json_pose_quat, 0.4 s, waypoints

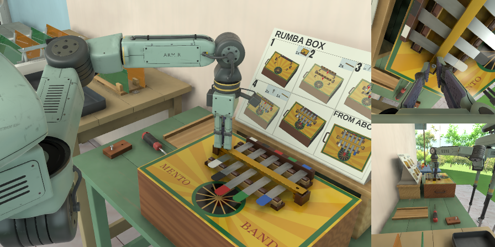R 728 55 207, 0 0 -100, -85 -53 0, 15. Base. Camera 105 -510 737, 57 66 -50, 75 -66 0
{"arm": {"position": [0.728, 0.055, 0.207], "rotation": [0.000, 0.876, -0.483, 0.000], "gripper": 0.015}, "base": [0.000, 0.000, 0.000]}

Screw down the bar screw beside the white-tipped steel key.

{"arm": {"rotation": [0.001, 0.623, -0.782, 0.000], "gripper": 0.000}}
